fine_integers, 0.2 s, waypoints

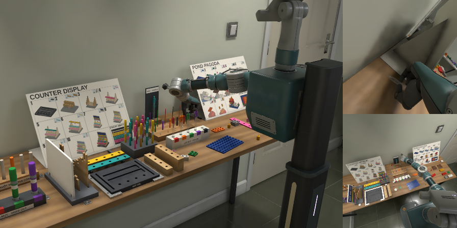R 709 -179 11, -1 -8 -100, 12 -99 8, 0, tips 18 35 105, 19 56 107, 7 45 63, -10 42 56, -22 41 51. Base. Camera -710 1152 785, 71 -60 -37, -64 -77 4
70902,-17871,1103,30537,1787,-277,0,1774,3528,10547,1873,5550,10717,672,4476,6319,-997,4227,5602,-2175,4144,5070,0,0,0

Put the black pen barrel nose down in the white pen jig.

70827,-17842,3789,30536,1787,-267,30,1872,4336,10228,2025,4831,10347,672,4474,6223,-1005,4278,5554,-2135,4146,5055,-2,-1,0
